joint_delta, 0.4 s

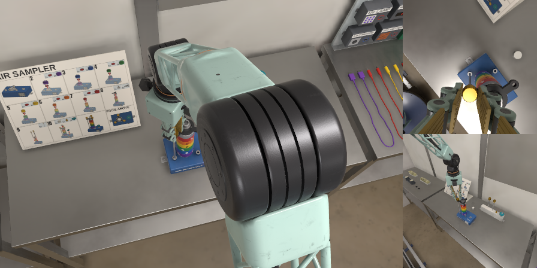R joints -4 35 103 0 42 139, 785 52 1139, 0 -1 -100, 71 -70 0, 26. Torso joints 265. Base. Camera 318 148 2151, 39 -15 -91, -25 -97 5

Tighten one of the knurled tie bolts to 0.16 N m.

R501499502504496774486 B500500500
